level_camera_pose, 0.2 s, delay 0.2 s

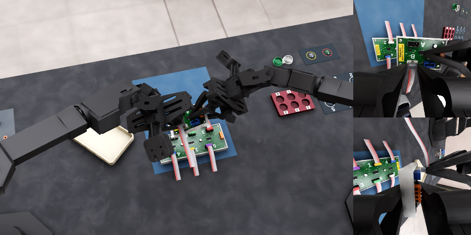R 80 802 425, -75 64 -14, -63 -77 -12, 16. L 40 790 391, 50 86 11, 84 -52 15, 16. Camera 959, 4 89 46, 100 -4 0
R520701356425564486437423488016 L510698348550586511584448515016

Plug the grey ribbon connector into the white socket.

R520701357425564486437423488012 L510698348551585511584448515012
